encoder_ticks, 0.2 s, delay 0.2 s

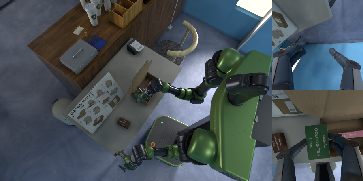R joints -20 -10 128 25 -80 115, 451 -61 921, 37 -5 -93, -15 -99 -1, 50, tips 0 -34 145, 12 33 147, -12 33 147. L joints 30 -19 141 -28 -97 -69, 371 420 964, 63 17 -76, -62 70 -35, 61, tips 0 40 145, 12 -39 146, -12 -39 146. Torso joints 633. Base. Camera 309 392 2170, 14 -36 -92, -90 -44 4
1818,1937,3503,2338,1135,3360,50,0,-34,145,12,33,147,-12,33,147,2386,1830,3656,1728,944,1258,61,0,40,145,12,-39,146,-12,-39,146,633,0,0,2048

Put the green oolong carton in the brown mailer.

2017,1848,3541,2449,1081,3175,35,0,-25,144,12,25,146,-12,26,146,2386,1830,3656,1728,944,1259,62,0,40,145,12,-38,147,-12,-39,146,633,0,0,2048
